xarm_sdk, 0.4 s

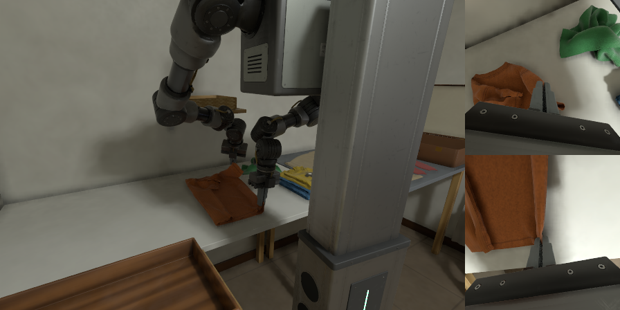R 270 27 799, 4 7 -100, 18 -98 -6, 3. L 551 35 870, 52 -13 -84, -46 -87 -15, 3. Base. Camera -457 418 1234, 90 -34 -29, -35 -94 0
right.set_servo_cartesian([270.4, 27.0, 798.9, -176.3, -2.7, 10.2])
right.set_gripper_position(24)
left.set_servo_cartesian([551.2, 35.3, 869.9, -170.0, -31.1, -33.3])
left.set_gripper_position(23)
base.move(0.0, 0.0, 0.0)

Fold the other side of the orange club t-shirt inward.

right.set_servo_cartesian([267.9, 39.2, 803.3, -173.9, -3.9, 10.9])
right.set_gripper_position(0)
left.set_servo_cartesian([550.0, 73.4, 884.6, -171.4, -33.5, -21.3])
left.set_gripper_position(0)
